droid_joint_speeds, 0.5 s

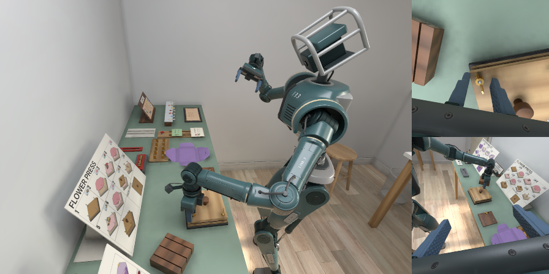R joints 44 49 -4 129 -65 85 -40, 338 -141 432, 11 87 -47, 92 9 39, 110. L joints 32 55 -31 82 -120 92 9, 458 443 61, -1 1 -100, -2 -100 -1, 36. Torso joints 447. Base. Camera 300 993 754, 18 -84 -51, -97 -24 5

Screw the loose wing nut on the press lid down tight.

[0.00, 0.00, 0.00, 0.00, 0.00, 0.00, 0.00, 0.00, 0.00, 0.00, 0.00, 0.00, 0.00, 0.00, 0.03, 1.00, 0.000, 0.000, 0.000, 0.000]
